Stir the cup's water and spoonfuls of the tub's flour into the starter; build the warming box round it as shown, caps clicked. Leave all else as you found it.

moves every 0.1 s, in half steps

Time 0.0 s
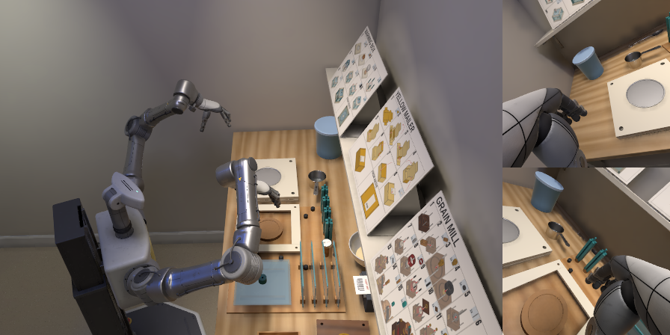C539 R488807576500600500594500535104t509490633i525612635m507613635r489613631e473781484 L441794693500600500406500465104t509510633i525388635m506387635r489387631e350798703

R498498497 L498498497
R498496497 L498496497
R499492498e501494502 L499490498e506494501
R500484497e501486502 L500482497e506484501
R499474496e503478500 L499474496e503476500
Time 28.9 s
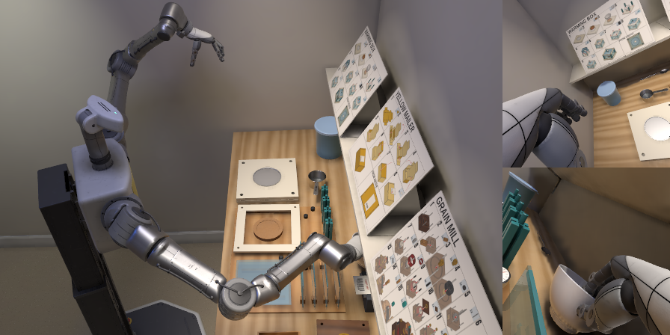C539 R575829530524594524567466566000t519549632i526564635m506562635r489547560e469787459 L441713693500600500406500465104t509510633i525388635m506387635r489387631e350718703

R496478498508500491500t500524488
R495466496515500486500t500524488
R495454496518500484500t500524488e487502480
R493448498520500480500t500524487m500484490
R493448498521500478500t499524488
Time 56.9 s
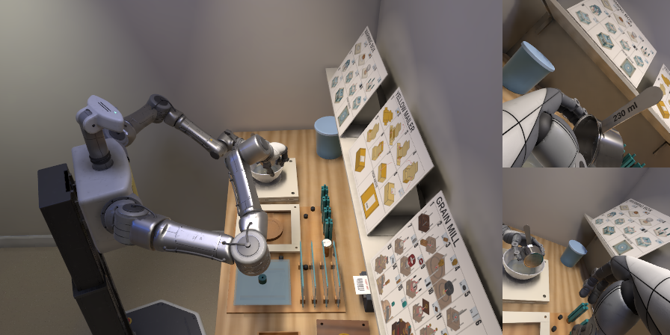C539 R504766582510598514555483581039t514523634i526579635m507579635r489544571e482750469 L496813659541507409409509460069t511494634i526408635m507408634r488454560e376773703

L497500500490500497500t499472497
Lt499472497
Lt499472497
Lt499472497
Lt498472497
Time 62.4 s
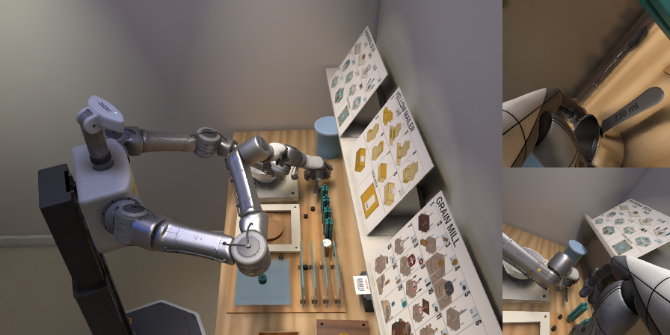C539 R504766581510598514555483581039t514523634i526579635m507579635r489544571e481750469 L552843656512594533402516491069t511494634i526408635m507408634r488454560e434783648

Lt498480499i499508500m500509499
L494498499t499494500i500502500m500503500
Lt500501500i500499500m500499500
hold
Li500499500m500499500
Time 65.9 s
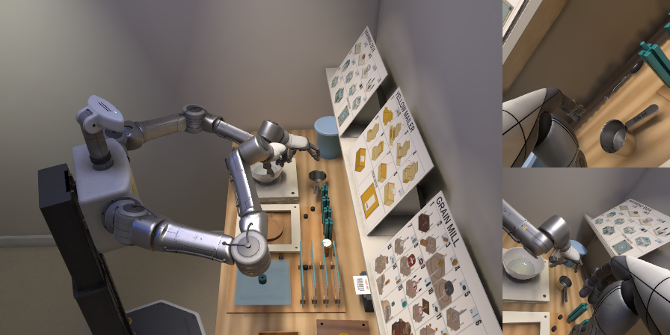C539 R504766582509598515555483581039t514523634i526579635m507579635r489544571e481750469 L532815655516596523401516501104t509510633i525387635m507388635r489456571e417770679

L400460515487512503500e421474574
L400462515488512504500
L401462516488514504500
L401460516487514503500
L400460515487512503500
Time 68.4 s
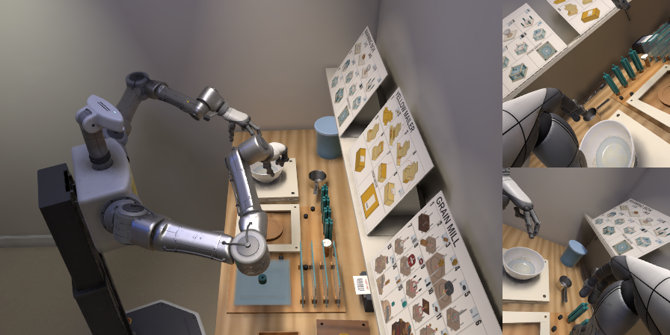C539 R504766582510598514555483581039t514523634i526579635m507579635r489544571e482750469 L474792663517599496405517524104t509510633i525387635m507388635r489456571e360746708

B502504489
B504508478
R500500500 B505511466
B507515455
B509518445
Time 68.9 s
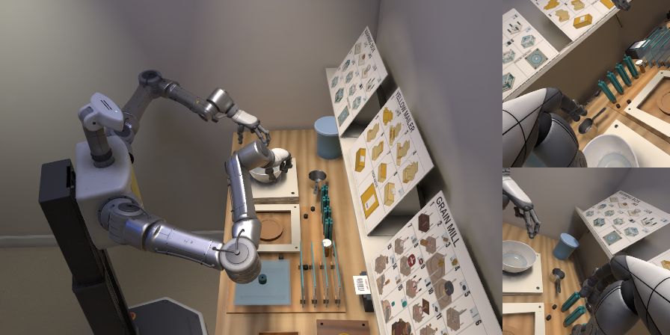C539 R507766571511599513563483575039t514523634i526579635m507579635r489544571e473750462 L485792655516599494408517534104t509510633i525387635m507388635r489456571e377746712

B510520437
B511522431
B512524427
B512525423
B512525423
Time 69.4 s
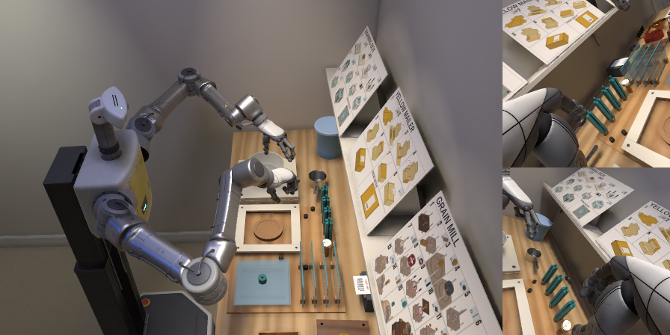C539 R509766543514598510581483556039t514523634i526579635m507579635r489544571e448750446 L510792629514599490420517557104t509510633i525387635m507388635r489456571e421746713

B513525425
B512523429
B511522433
B509519441
B508517449
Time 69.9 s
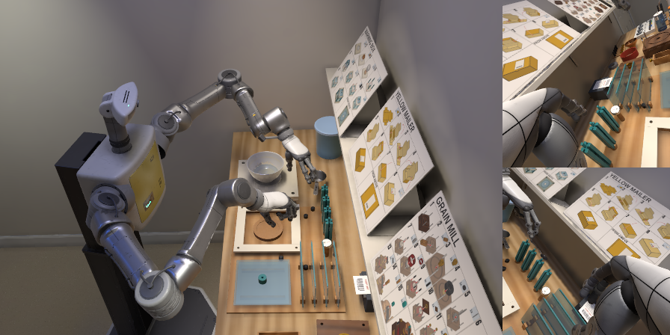C539 R505767517516598506592483535039t514523634i526579635m507579635r489544571e420750437 L527792601511599487436517575104t509510633i525387635m507388635r489456571e463746702

B506513459
B505510471
B503506483
hold
hold
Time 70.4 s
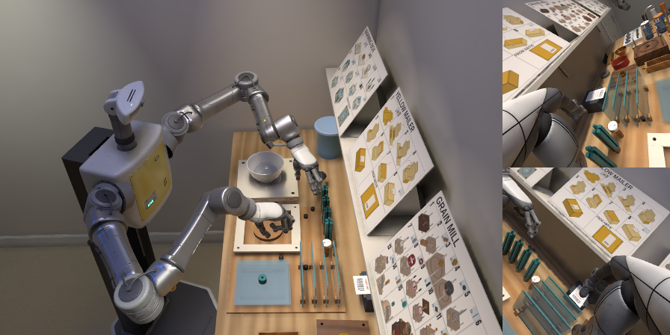C539 R501767505517599504596483524039t514523634i526579635m507579635r489544571e409750436 L532792586509599486445517582104t509510633i525387635m507388635r489456571e477746696

hold
hold
hold
hold
Lt500502500i500497499m500499500
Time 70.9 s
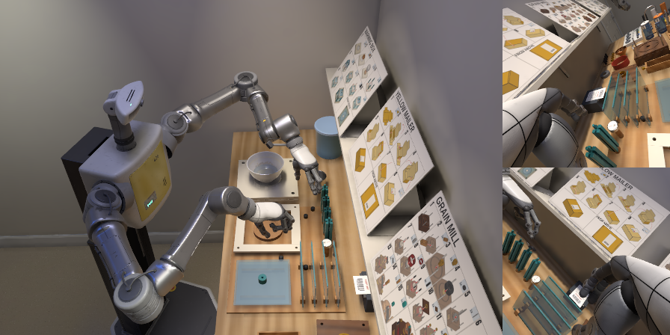C539 R501766505517598504596483524039t514523634i526579635m507579635r489544571e409750436 L532792586509599486445517582104t509510633i525387635m507388635r489456571e477746696

Lt499510496i500487494m500492496r499499508
Lt498520490i500480488m500482489r498485534
Lt498524485i499476482m500475482r497442549
Lt498519487i499482484m500477482r500406529
Lt499510491i499490489r501421506
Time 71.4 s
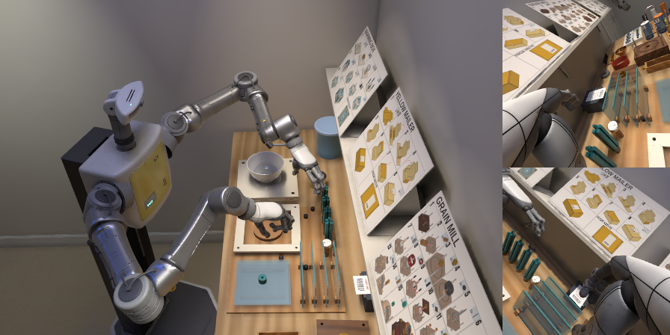C539 R501766506517598504595483524039t514523634i526579635m507579635r489544571e409750436 L532792586509599486445517582104t506535619i525363618m507363618r486405623e477746696

Lt500504495i500495493r502458489
Lm499499498r501485492
Lt500501499r501492495
Le505520496
Lr500498498e508550494
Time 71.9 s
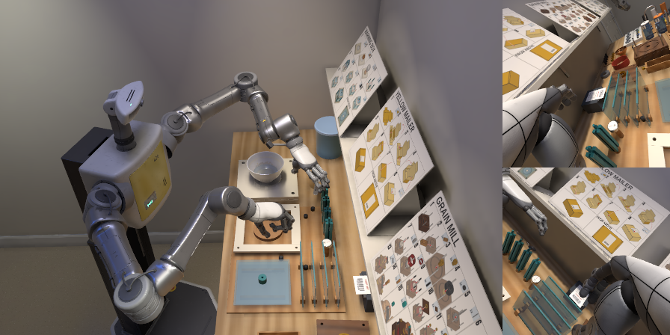C539 R501766506517598504595483524039t514523634i526579635m507579635r489544571e409750436 L532791586510599486445517582104t506538615i525358612m506358613r489358609e477747696

Le507568492
Le507578487
L497498500e506586482
Le508588474
Le507590467
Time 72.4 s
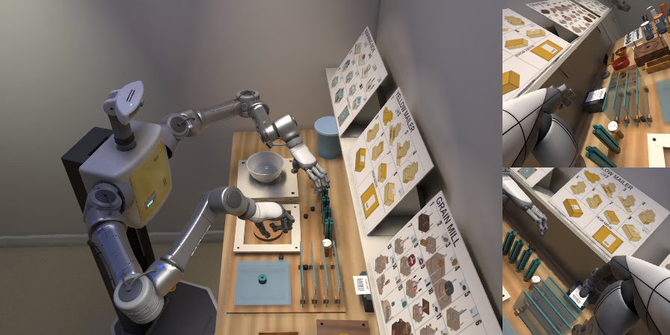C539 R501766506517598504595483524039t514523634i526579635m507579635r489544571e409750436 L532791586509598485445517582104t506539615i525358611m506358613r489357608e478768693

Le506592459
Le505594451
Le506568455
hold
hold
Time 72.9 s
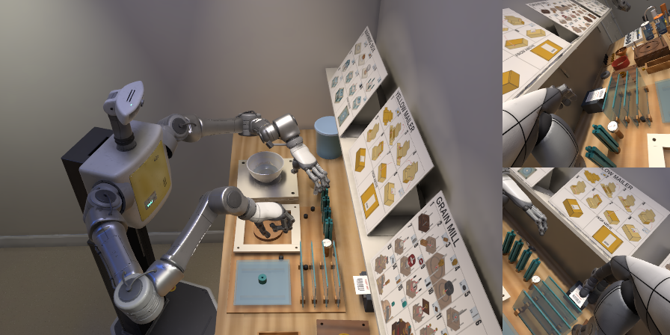C539 R501766506517598504595483524039t514523634i526579635m507579635r489544571e409750436 L532791586509598485445517582104t506539615i525358611m506358613r489357608e478787685

hold
L494500518496496498500
L489504541490490500500
L485506565484486502500
L484508581480482500500
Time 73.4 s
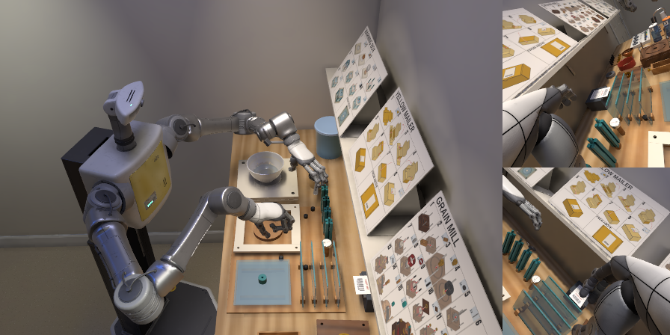C539 R501767505517598505595483524039t514523634i526579635m507579635r489544571e409750436 L531792592510598481441521578104t506539615i525358611m506358613r489357608e471789693

L484512596476478501500e408534564
L487514607475476504500e397536563
L489516607474474505500e395536551
L491518606474474505500e397538540
L491518606474474505500e401538529
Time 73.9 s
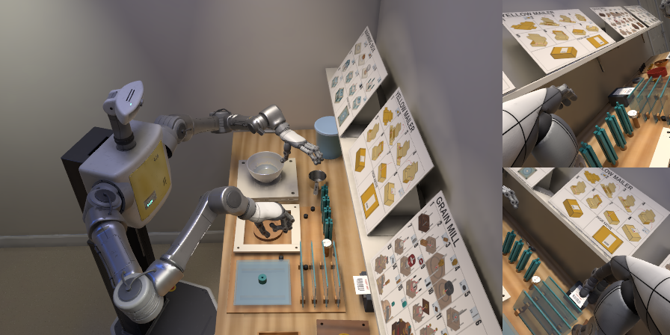C539 R501766506517598505595483524039t514523634i526579635m507579635r489544571e409750436 L528795619514591461425536556104t506539615i525358611m506358613r489357608e442799709

L491518603475474504500e407538517
L491518603475474504500e411536509
L490520604475474504500e416534502
L489522607474474505500e421534496
L491522606474474505500
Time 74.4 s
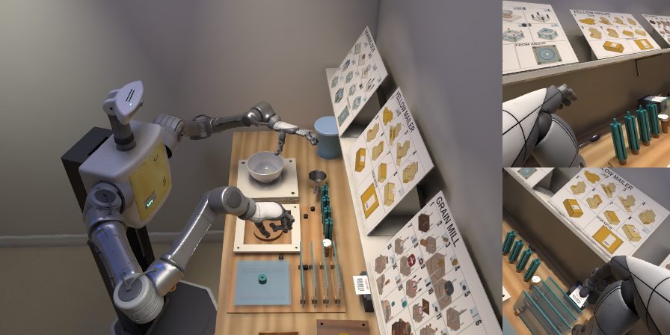C539 R501766506517598505595483524039t514523634i526579635m507579635r489544571e409750436 L526801650524578442413543523104t506539615i525358611m506358613r489357608e416808712

L493520605475474504500
L494520606475476504500
L495522608472476504500
L499522607472478504500
L501522606474478505500
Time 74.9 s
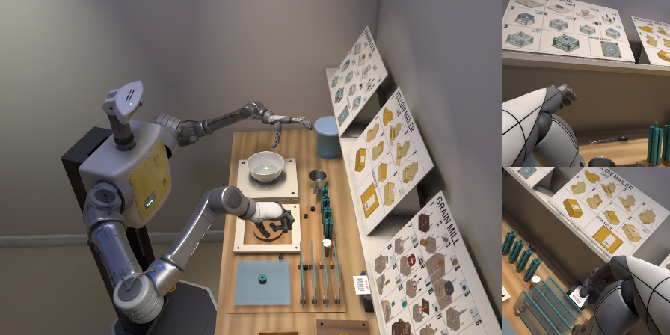C539 R501766506517598504595483524039t514523634i526579635m507579635r489544571e409750436 L526806680535563431409541492104t506539615i525358611m506358613r489357608e402813710

L507522603475478507500
L514526603474478505500
L520528601474480505500
L528532595472478506500
L539534589473476508500
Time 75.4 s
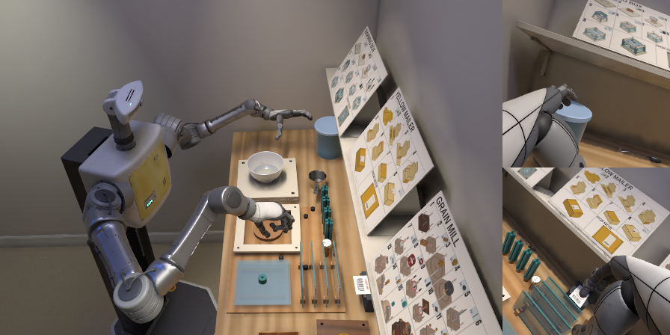C539 R501766506517598504595483524039t514523634i526579635m507579635r489544571e409750436 L532813707546546424412530464104t506539615i525358611m506358613r489357608e405816707

L551540579473478508500
L563544568473478508500
L571548556473480508500
L574548546473482508500
L569542533476486508500
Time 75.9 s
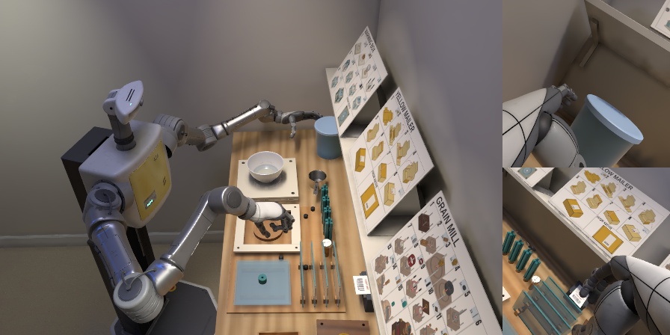C539 R501766506517598504595483524039t514523634i526579635m507579635r489544571e409750436 L550826726557528423418511443104t506539615i525358611m506358613r489357608e426816704

L560536522482490509500
L545526513488492507500
L529514505494494505500
L513506500
L503498500
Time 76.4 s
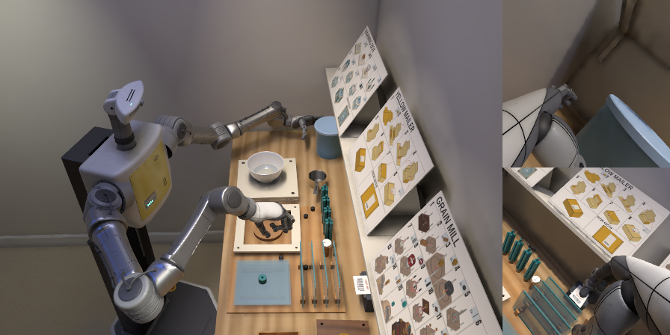C539 R501766506517599504595483524039t514523634i526579635m507579635r489544571e409750436 L561832729560522423421500438104t506539615i525358611m506358613r489357608e440812701

hold
hold
L498498497500500500500
hold
L498496497
